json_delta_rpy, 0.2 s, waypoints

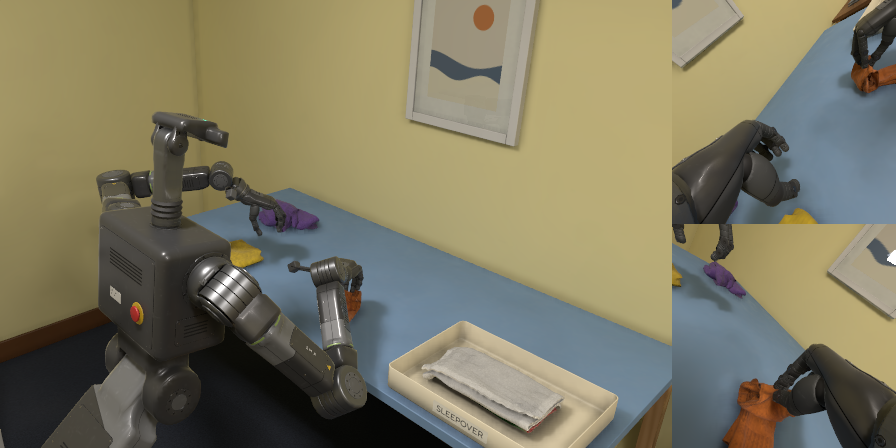R 526 -57 857, 36 18 -91, 81 42 41, 0, tips 15 36 125, 21 49 125, 8 50 127, -12 47 121, -28 49 109. L 524 270 923, 15 -9 -98, -83 52 -18, 44, tips 15 -17 124, 21 -76 125, 4 -76 125, -13 -76 122, -28 -79 110. Base. Camera -576 -1152 1721, 64 66 -40, 73 -69 3

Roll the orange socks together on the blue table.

{"right": {"position": {"x": -15.9, "y": -6.5, "z": -15.9}, "rotation": {"roll": -0.2, "pitch": 0.3, "yaw": 0.2}, "thumb": {"thumb_x": 3.3, "thumb_y": 34.7, "thumb_z": -16.6}, "index": {"index_x": -2.5, "index_y": -18.1, "index_z": -8.6}, "middle": {"middle_x": -3.8, "middle_y": -12.4, "middle_z": -7.3}, "ring": {"ring_x": 0.1, "ring_y": 0.3, "ring_z": -0.2}, "little": {"little_x": -0.2, "little_y": 0.7, "little_z": 0.0}}, "left": {"position": {"x": 0.4, "y": -0.2, "z": -0.2}, "thumb": {"thumb_x": 0.1, "thumb_y": 0.5, "thumb_z": -0.1}, "index": {"index_x": 0.0, "index_y": -0.2, "index_z": 0.0}, "middle": {"middle_x": 0.0, "middle_y": 0.4, "middle_z": -0.2}, "ring": {"ring_x": 0.0, "ring_y": -0.1, "ring_z": 0.0}, "little": {"little_x": 0.1, "little_y": -0.1, "little_z": 0.0}}, "base": {"forward": 0.6, "left": -0.1, "turn_left": 0.0}}
